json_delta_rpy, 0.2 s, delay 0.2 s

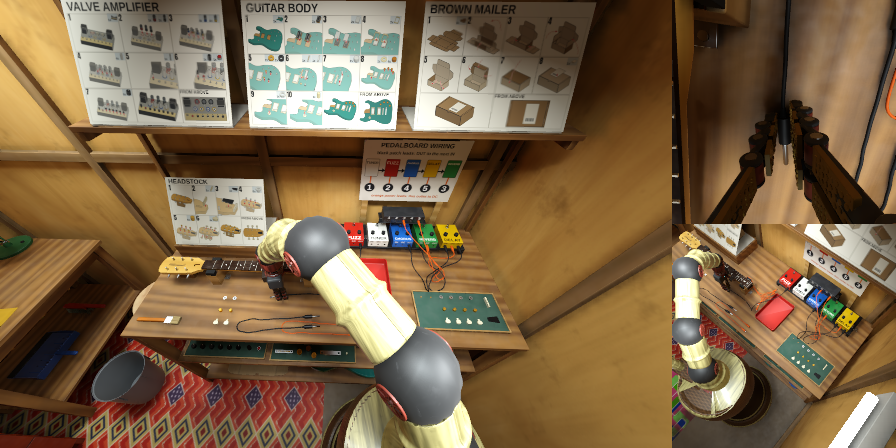R 545 355 19, 0 0 -100, -100 -5 0, 13. Base. Camera 58 188 900, 70 -8 -71, -11 -99 0

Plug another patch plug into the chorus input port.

{"arm": {"position": {"x": 0.5, "y": -0.8, "z": 8.2}, "rotation": {"roll": 0.1, "pitch": 0.0, "yaw": -1.0}, "grip": 0.00}}
